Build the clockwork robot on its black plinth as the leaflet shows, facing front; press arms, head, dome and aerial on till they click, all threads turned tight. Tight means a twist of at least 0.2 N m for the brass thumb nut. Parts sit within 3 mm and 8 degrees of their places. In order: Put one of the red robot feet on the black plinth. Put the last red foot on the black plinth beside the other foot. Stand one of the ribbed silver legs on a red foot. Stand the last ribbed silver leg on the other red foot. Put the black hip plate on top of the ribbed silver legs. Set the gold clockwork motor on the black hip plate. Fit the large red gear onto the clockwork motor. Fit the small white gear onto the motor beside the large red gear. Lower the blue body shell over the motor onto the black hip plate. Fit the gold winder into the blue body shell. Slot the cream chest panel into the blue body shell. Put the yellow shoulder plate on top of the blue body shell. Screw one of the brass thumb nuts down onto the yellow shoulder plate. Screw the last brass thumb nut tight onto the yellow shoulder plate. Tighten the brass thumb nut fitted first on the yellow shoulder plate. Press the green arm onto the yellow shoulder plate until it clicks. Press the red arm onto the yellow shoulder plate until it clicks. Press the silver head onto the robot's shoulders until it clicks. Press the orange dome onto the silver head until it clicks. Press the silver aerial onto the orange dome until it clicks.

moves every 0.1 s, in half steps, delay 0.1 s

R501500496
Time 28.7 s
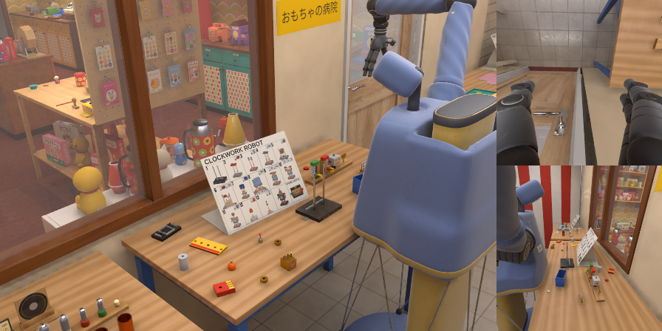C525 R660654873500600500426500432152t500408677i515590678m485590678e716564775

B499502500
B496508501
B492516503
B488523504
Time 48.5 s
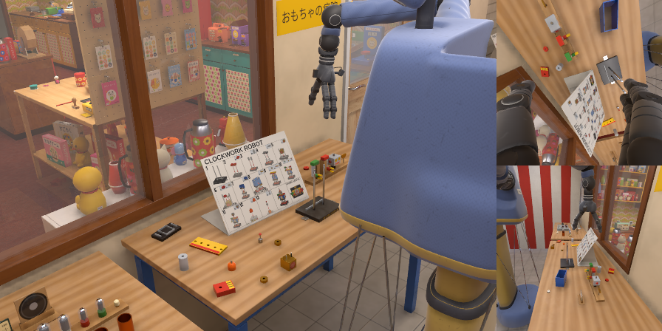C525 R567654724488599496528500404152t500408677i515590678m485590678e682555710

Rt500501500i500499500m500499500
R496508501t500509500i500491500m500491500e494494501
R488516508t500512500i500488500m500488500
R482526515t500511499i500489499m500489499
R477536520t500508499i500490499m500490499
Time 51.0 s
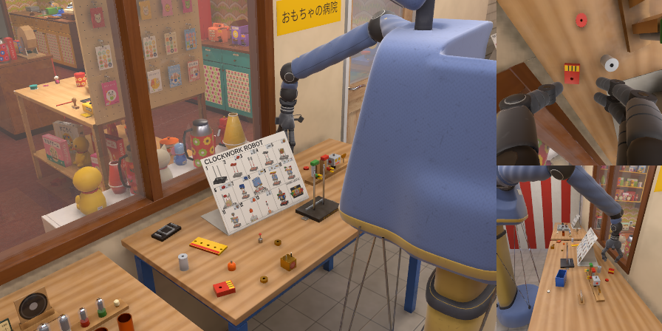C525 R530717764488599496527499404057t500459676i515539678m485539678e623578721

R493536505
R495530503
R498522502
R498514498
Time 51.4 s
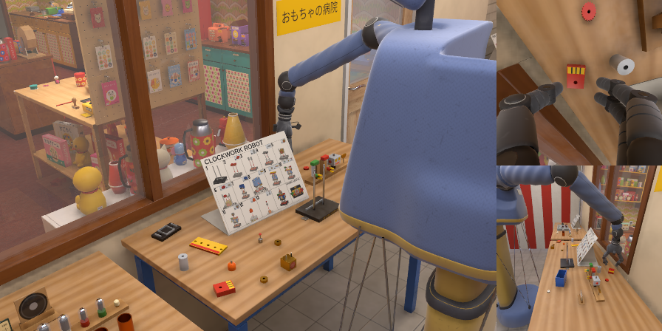C525 R528725765487599496527500404057t500459676i515539678m485539678e619583721

R501508496
R500502498
R500500498
hold
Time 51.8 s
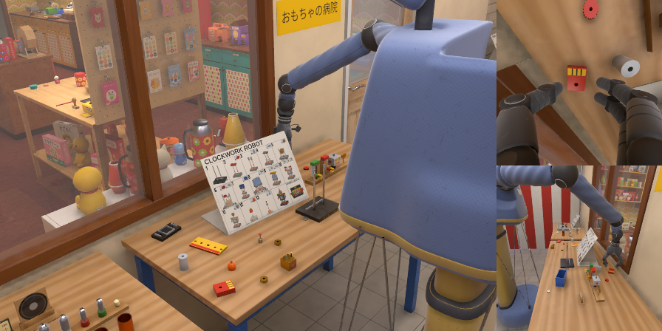C525 R528727765487599497527500404057t500459676i515539678m485539678e619584721

hold
R501516504
R502534509
R503542507e486542499
R502542502500498500500e491546496
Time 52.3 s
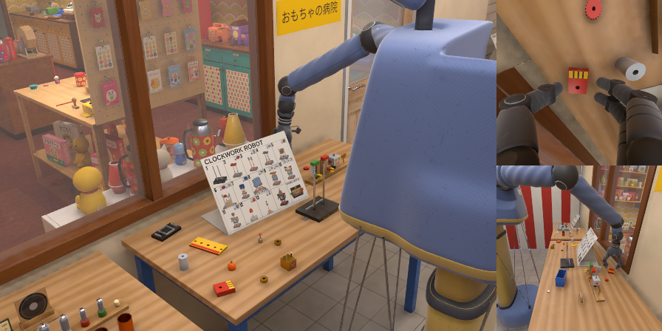C525 R528732767487599496527500404057t500459676i515539678m485539678e617589721

R502534500e488532497
R500522498
R500508498
hold
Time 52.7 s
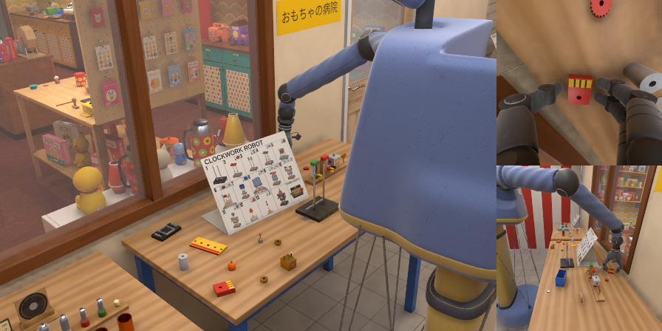C525 R529738768488599496528499404057t500459676i515539678m485539678e616593720

hold
hold
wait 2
R501502496
R501506496
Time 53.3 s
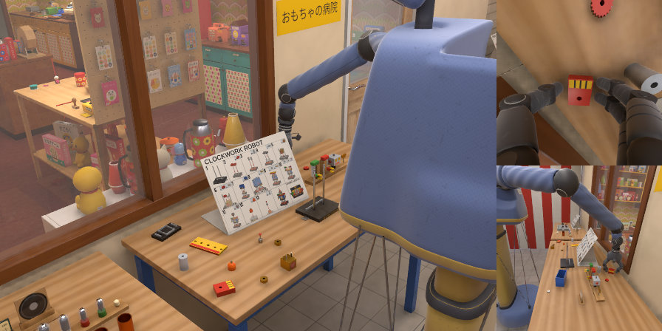C525 R529738768487599496528500404057t500459676i515539678m485539678e616593720

R498506498
R498506498
R501500496i500500501
hold
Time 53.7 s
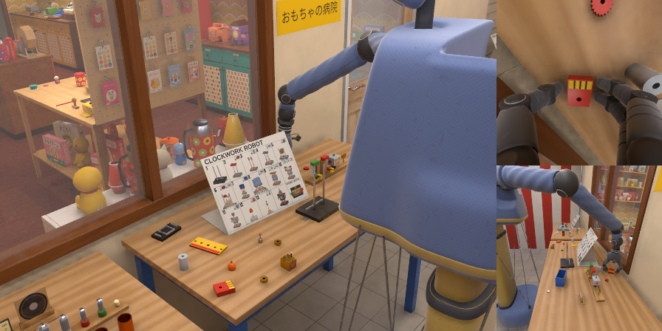C525 R529739767488599496528499404057t500459676i515539677m485539678e615593720

hold
R500500498
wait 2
Rt500504500i500495500m500496500
hold
Rt500504500m500496500
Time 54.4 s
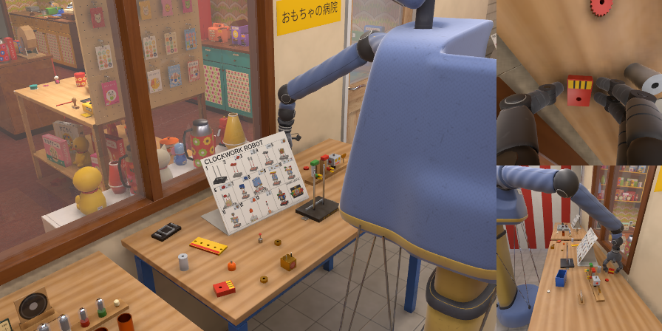C525 R529739767488599496528500404052t500462676i515537678m485537678e616593720

Rt500504500i500495500m500496500
Rt500504500i500495500m500496500
Rt500504500i500495500m500496500
Rt500504500i500495500m500496500
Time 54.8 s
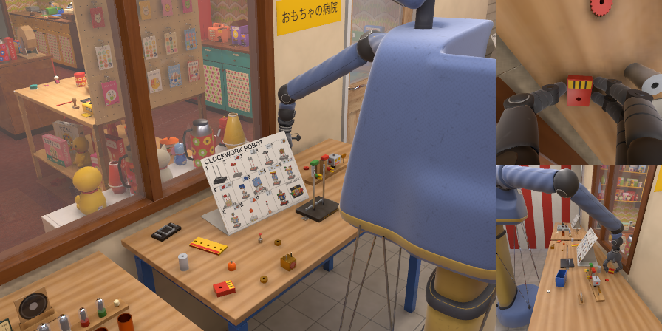C525 R529739768488599496528500404045t500466676i515534678m485533678e616593720

Rt500504500i500495500m500496500
Rt500499500i500495500m500501500
Rt500503499i500497499m500498500
Rt500512497i500491498m500492498
Rt500521494i500486496m500485496
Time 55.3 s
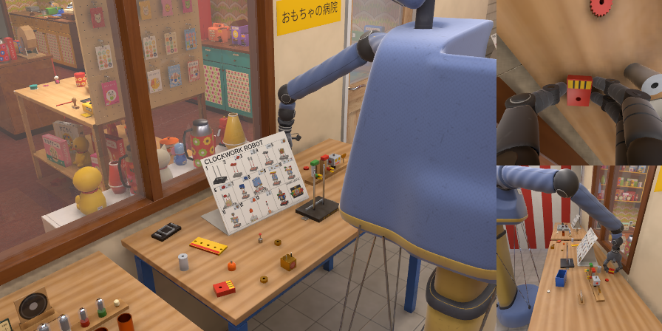C525 R529739768488599496528500404042t500467676i515531678m485532678e616593720

Rt500521493i500484496m500484496
Rt500521492i500483495m500483495
Rt500521493i500482495
Rt500520493
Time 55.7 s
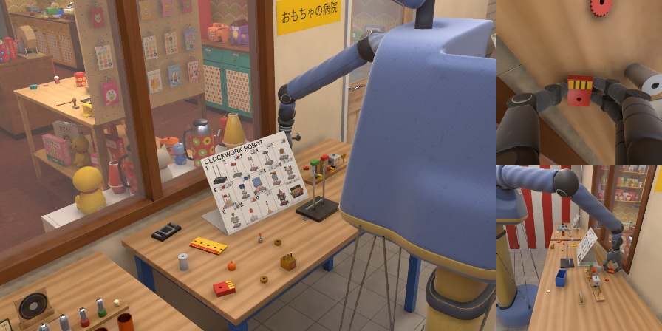C525 R529739768488599496528500404038t500470676i515531678m485531678e616593720

hold
R500486498
R500462498
R498428498500504500500
R498396498500512498500
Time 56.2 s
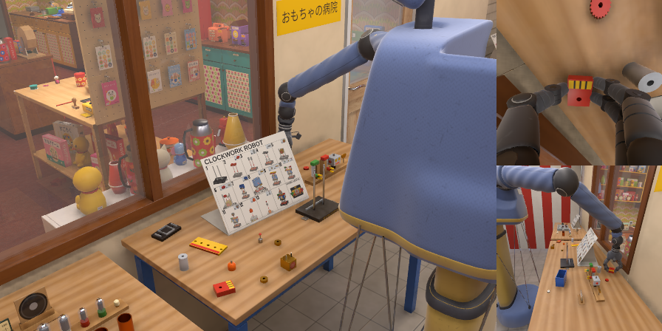C525 R529733768487599496527500404038t500470676i515531678m485531678e619589721

R501376494500518498500
R506370491500522498500
R512370482498524498500e541434501
R519374467498526498500e547434498
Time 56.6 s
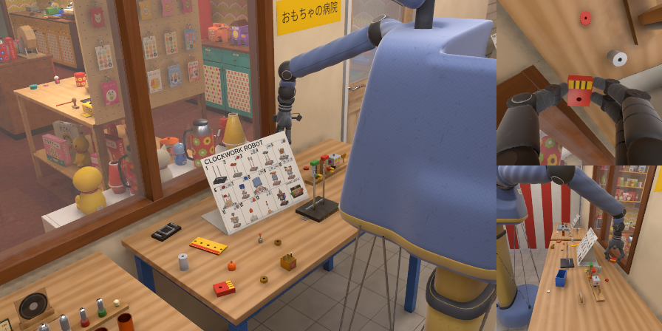C525 R529710767487599499515501401038t500470676i515531678m485531678e627579722

R530386447498530498500e560448497
R545406424498532498500
R557434406498534498500
R564464393498534498500
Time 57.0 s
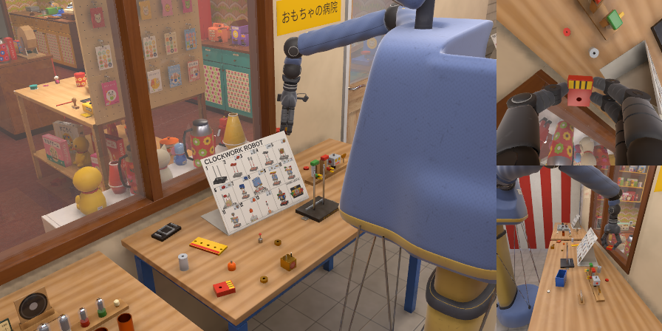C525 R537684753488599502489501401038t500470676i515531678m485531678e648567720

R563484387498534498500e574500489
R562496383498534498500e570502489
R555500377498534500500e554508489
R546504373498534500500e541510492
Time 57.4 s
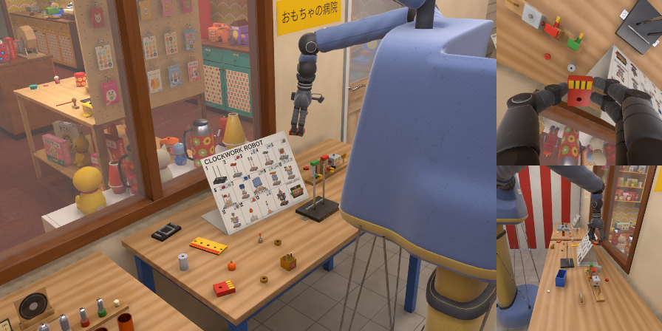C525 R549680732489599505467501406038t500470676i515531678m485531678e661567718

R530504369498532500500e517506498
R515506366498530500500e487502503
R498506367498528500500e459498510
R483508371498524502500e436496513
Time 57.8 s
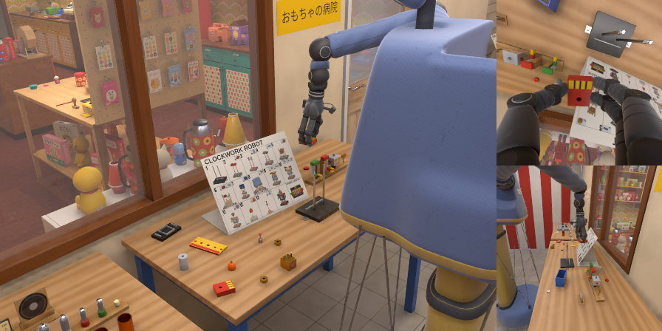C525 R556681700490599508442501419038t500470676i515531678m485531678e662568718

R480514387498520502500e428496511
R482520404498514500500
R486524432498510500500
R490526461498506502500
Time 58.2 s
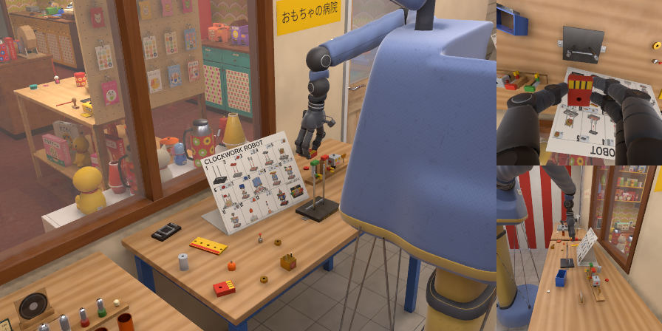C525 R551684678491599510431501427038t500470676i515531678m485531678e646568721

R498524479
R500512490498502500500
hold
hold
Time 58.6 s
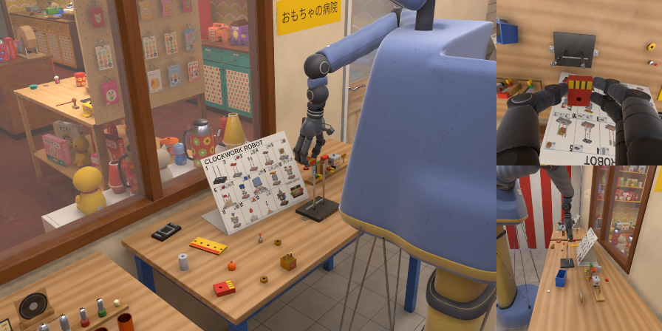C525 R551688674491599509429500429038t500470676i515531678m485531678e644570721

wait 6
R500500498
hold
hold
hold
R514500483
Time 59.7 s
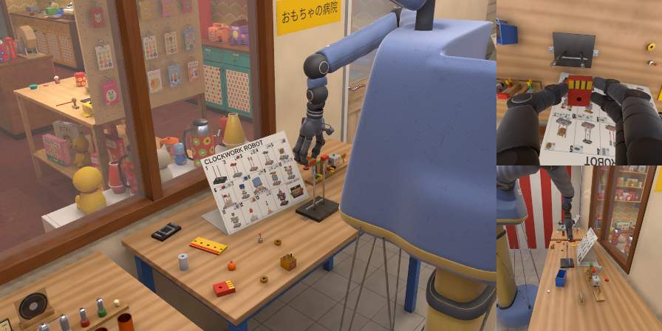C525 R551688675491599509429500429038t500470676i515531678m485531678e644570721

R528500467502500502500
R536500459501500504500
R538502457e521504498
R528510467500500502500e513506499
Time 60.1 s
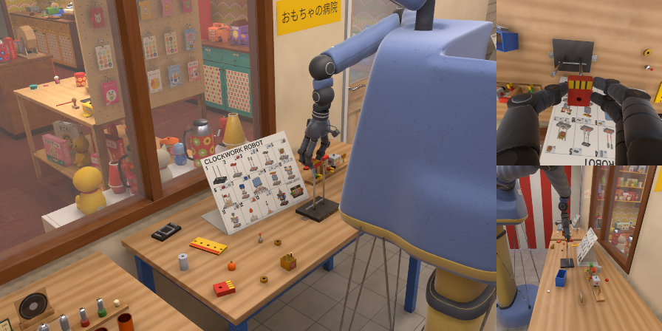C525 R556688669489599509429499429038t500470676i515531678m485531678e647571721

R515516479e508508500
R506516491
R500512498
R498512498
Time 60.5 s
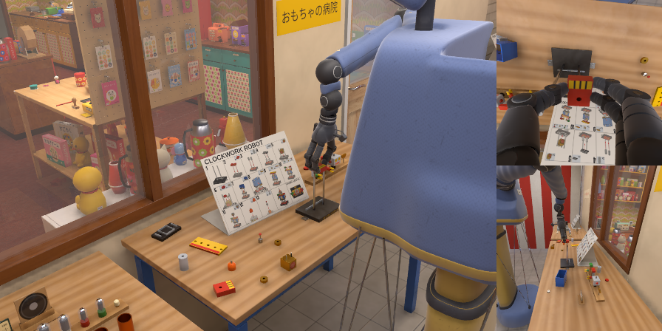C525 R559691665488599509429498429038t500470676i515531678m485531678e647572721

R498512498
hold
hold
hold
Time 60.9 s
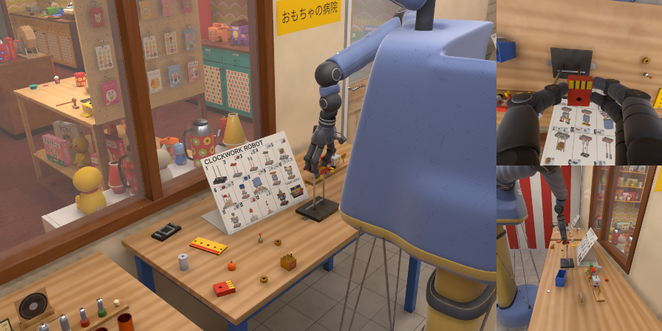C525 R559692665488599509429498429038t500470676i515531678m485531678e647573721

R498526498
R498556498
R498586498e489546504
R500610498e489560502
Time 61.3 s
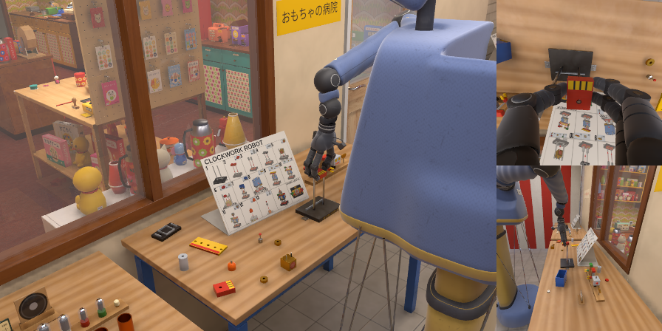C525 R559699665488599509429498429038t500470676i515530677m485530677e646577721

R501622496t500516495i500487497m500487497e488570499
R501610494t500508499i500492499m500492499e491566496
R501594494t500506499i500493499m500493499e497558495
R501578494t500507499i500494499m500492499e503548497
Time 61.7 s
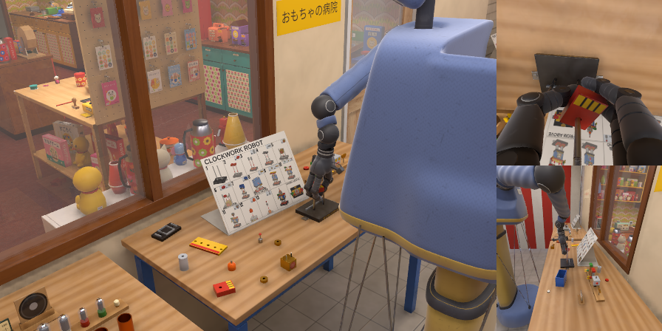C525 R559727665489599509429499429000t500493669i515510673m485512673e640593721

R501556496t500506499i500494499m500493499e506530499
R500536498t500505499m500493499e506518499
R500516498t500506499i500494499m500493499
R502506498t500506498i500493498m500492498
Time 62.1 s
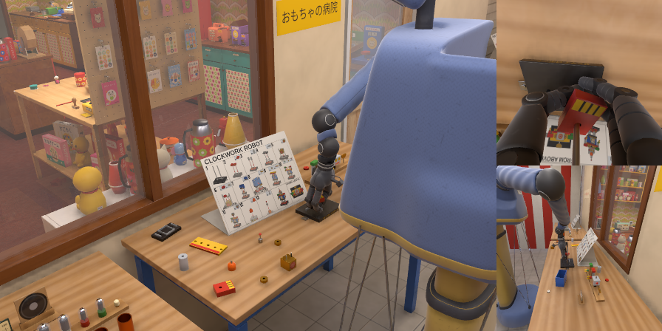C525 R559735665489599510429499429000t500496670i515508674m485509674e639598720

Rt500507498m500492498
Rt500507497i500492498m500491497
Rm500491497
Rt500499500i500499500m500497499
Rt500486504i500511502m500509502
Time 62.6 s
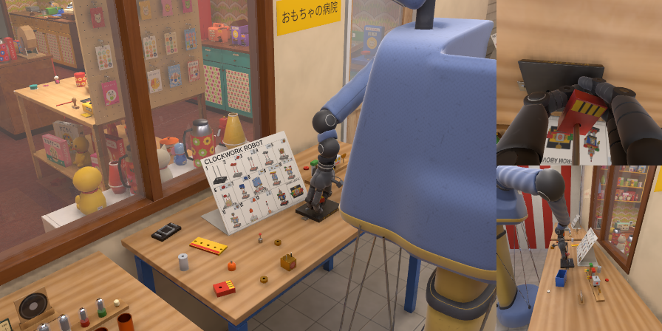C525 R559736664488599510429498429000t500497671i515507675m485509675e640598720

Rt500477505i500519503m500517503
Rt500479505m500518503
Ri500513502m500511501
Ri500510502
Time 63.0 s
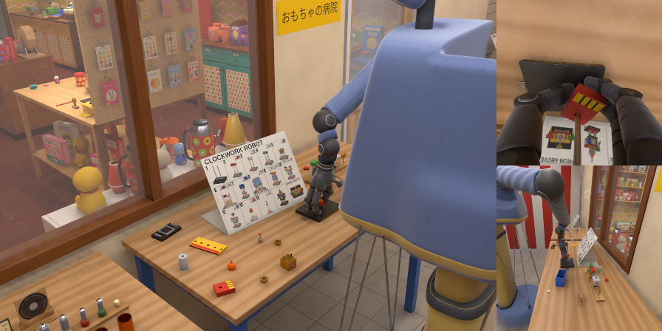C525 R559735665488599509429498429026t500475676i515521677m485525678e640598720

Rt500498500i500508502m500501500
Ri500507502
hold
Ri500506502
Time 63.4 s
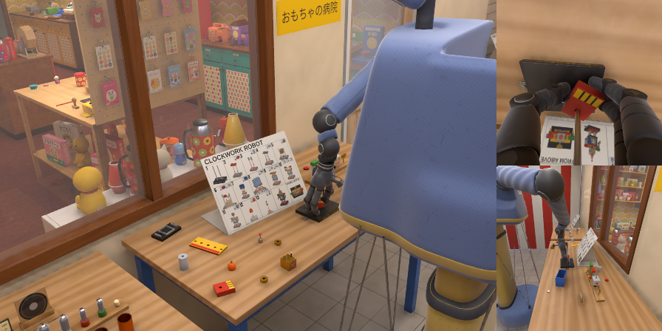C525 R559735665488599509429498429032t500472677i515526677m485527678e640598720

Ri500506502
Rm500499500
R500500498i500506502
hold
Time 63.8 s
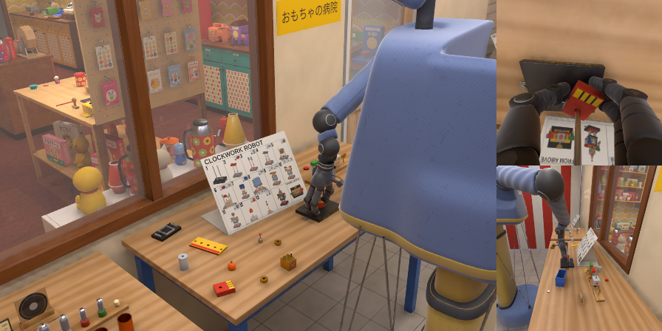C525 R559735665488599509429498429032t500472677i515526678m485527678e640598720

Ri500505501
hold
R500500498
Ri500502501
hold
Ri500500501
Rt500499500i500501500m500499500
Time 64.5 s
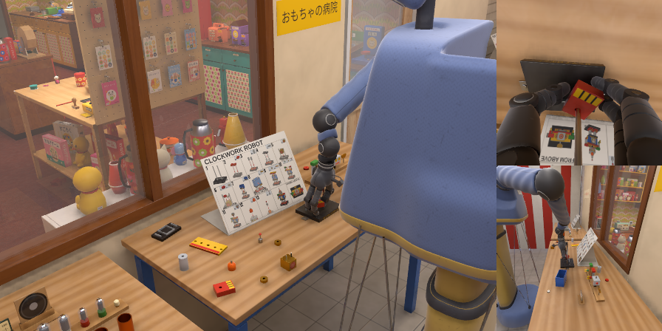C525 R559735665488599509429498429034t500472677i515530679m485527678e640598721

Rt500490500i500509500m500509500
Rt500489500i500512499m500512500
Ri500512499m500511500
Ri500506499m500504500
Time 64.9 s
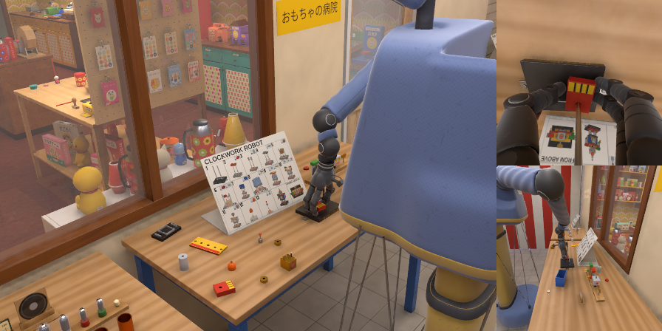C525 R559735665488599509429498429054t500462677i515540678m485538678e640598720

Ri500499500
Ri500496500m500499500
Ri500496500
hold
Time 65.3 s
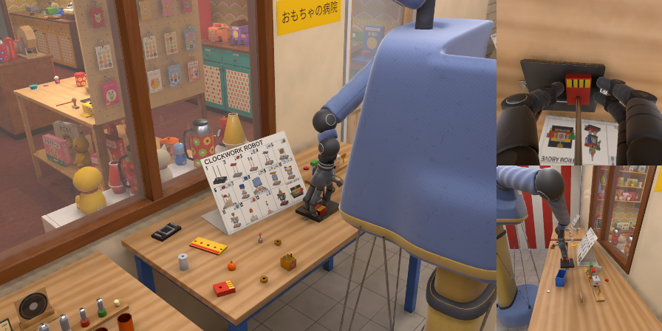C525 R559735665488599510429499429055t500461677i515539678m485538678e640598720

hold
R503480495t500495500i500504500m500505500
R506456489t500490500i500509500m500510500
R516442473500490498500
R520440453501478496500
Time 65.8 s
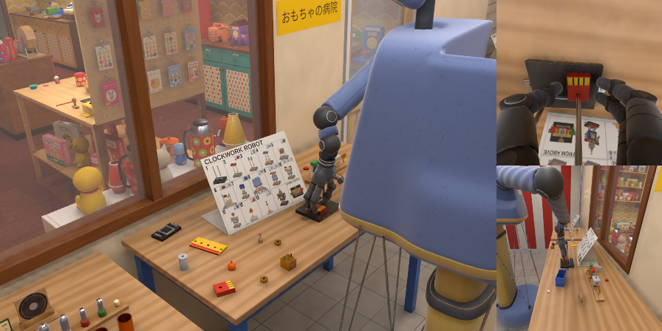C525 R561729663488599509430498429067t500454677i515544678m485544678e642594721

R504448427501468494500e445476507
R477458409499458494500e398486500
R451474403500450492500e368506496
R436488406500446492500e350512484
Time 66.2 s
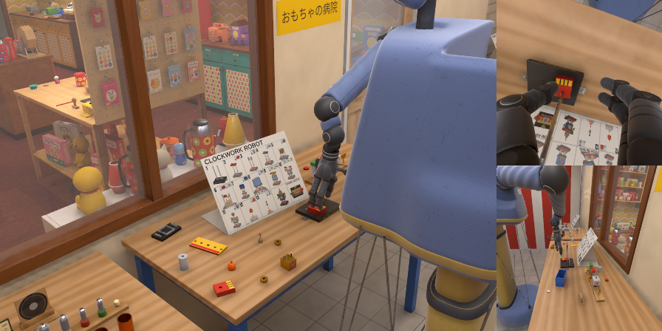C525 R559718647489599506452500412073t500451677i515547678m485547678e623592721

R424498406500438492500e342512476
R418504408498432491500e349508469
R419510413497430493500e363512460
R418510417497430495500e380512460
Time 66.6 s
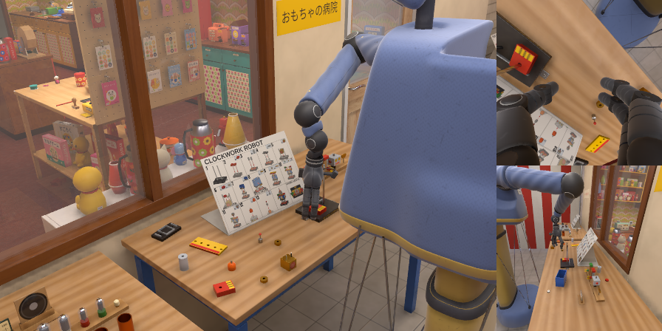C525 R542718627494600501500501400073t500451677i515547678m485548678e589594714

R421510421495432497500e395508457
R423510422495430497500
R423510422494430499500
R423510422494430501500
